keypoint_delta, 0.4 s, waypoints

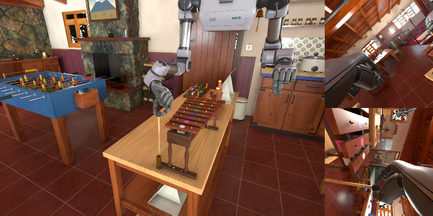R -16 288 657, -32 51 -80, 87 -17 -46, 9, tips 15 30 124, 22 63 125, 5 45 63, -12 43 55, -28 40 51. L 461 205 672, -21 86 -46, 49 50 72, 0, tips 15 -42 124, 21 -52 126, 5 -50 125, -12 -41 60, -27 -39 54. Base. Camera 574, 0 38 92, 100 1 0

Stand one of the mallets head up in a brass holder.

R498505496508498497492501505t502511497i499490497m500500500r500500500l500499501 L500500500500500500500500500t501495499i500503499m500501500r500500500l500500500
